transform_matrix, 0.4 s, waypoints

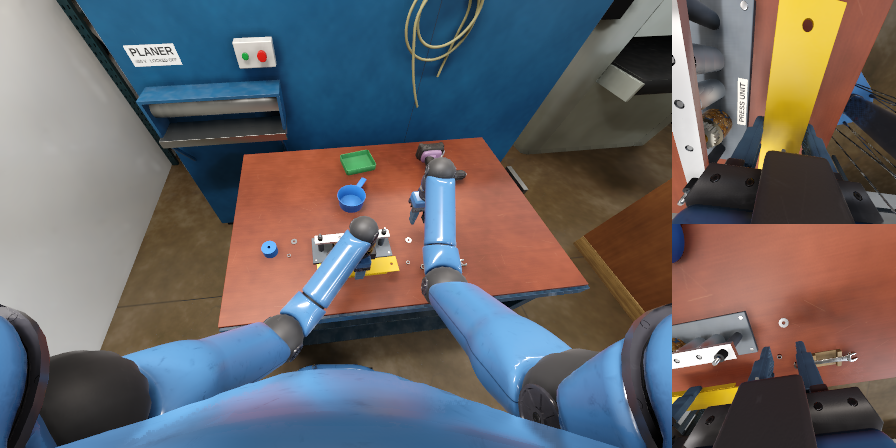R 611 -288 146, 0 0 -100, 11 -99 0, 34. L 456 -73 84, -1 0 -100, -99 -11 0, 54. Base. Head 0 55. Camera 102 0 845, 57 0 -82, 0 -100 0
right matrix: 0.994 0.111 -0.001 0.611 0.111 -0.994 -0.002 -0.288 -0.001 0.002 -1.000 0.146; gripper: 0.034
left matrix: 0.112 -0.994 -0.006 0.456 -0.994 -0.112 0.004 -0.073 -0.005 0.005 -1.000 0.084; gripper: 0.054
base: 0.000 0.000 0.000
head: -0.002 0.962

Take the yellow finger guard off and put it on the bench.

right matrix: 0.993 0.119 -0.001 0.612 0.119 -0.993 -0.004 -0.288 -0.001 0.004 -1.000 0.145
left matrix: 0.108 -0.994 0.002 0.456 -0.994 -0.108 -0.001 -0.073 0.001 -0.002 -1.000 0.025; gripper: 0.044
head: -0.013 0.961
